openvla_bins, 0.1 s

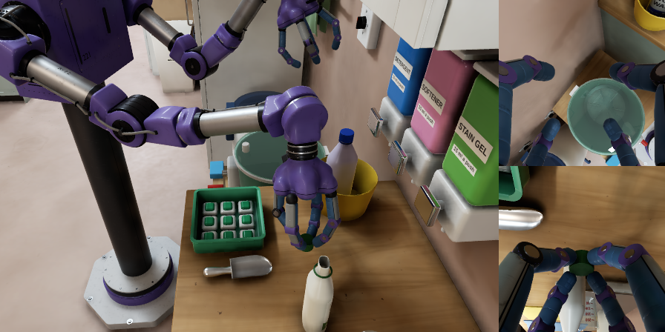R 122 152 802, 8 95 29, 84 9 -54, 28, tips 0 -24 179, 23 0 179, -1 24 178, -25 0 179. L 197 -337 1118, 47 80 37, -13 48 -87, 100, tips 0 60 179, 59 0 179, 0 -59 179, -59 0 179. Camera 1622, -1 -79 -62

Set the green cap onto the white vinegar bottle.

131 121 110 130 112 117 17 128 128 128 128 128 128 128 128 128 128 128 128 128 128 128 128 128 128 130 128 128 128 128 128 128 128 128 128 128 128 128
